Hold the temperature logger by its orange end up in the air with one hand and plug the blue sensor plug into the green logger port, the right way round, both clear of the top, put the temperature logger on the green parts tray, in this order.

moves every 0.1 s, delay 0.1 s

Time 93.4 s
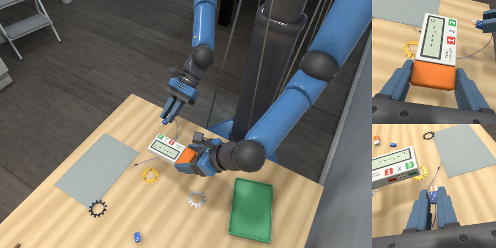C553 R485675388452560435420500559015e519620503 L499676355437568537550500586065e589621391

R502497488499492500500 L498499504
R497499491
R497500495
hold
hold
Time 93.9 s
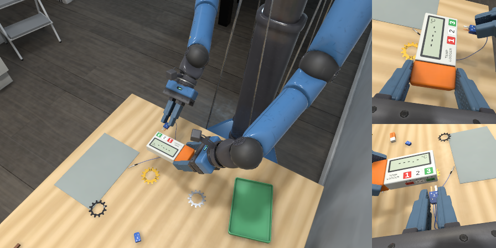C553 R485674383460559430414501551015e522620501 L498676356437568537550500586065e589621392

hold
hold
hold
hold
hold
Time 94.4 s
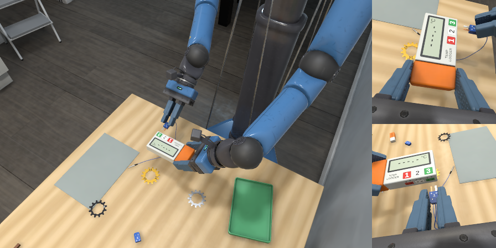C553 R485674384459559430414501551015e522620501 L498676356437568537550500586065e589621392

hold
hold
hold
hold
hold
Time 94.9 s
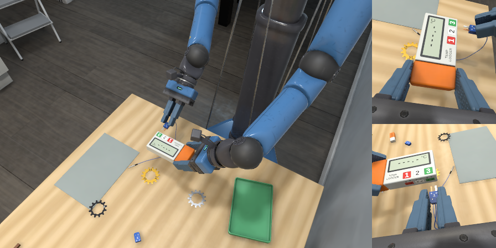C553 R485674384459559430414501551015e522620501 L498676356437568537550500586065e589621392

hold
hold
hold
hold
R499500494
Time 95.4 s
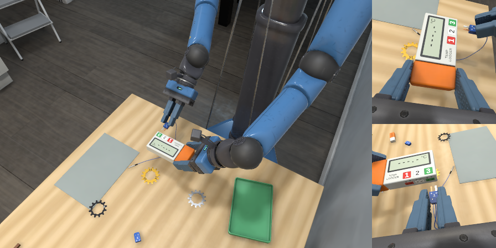C553 R485674384459559430414501551015e522620501 L498676356437568537550500586065e589621392

R498501489501499501500
R498501491
R498500494
R498500496
R499500498 L500499501500501500500
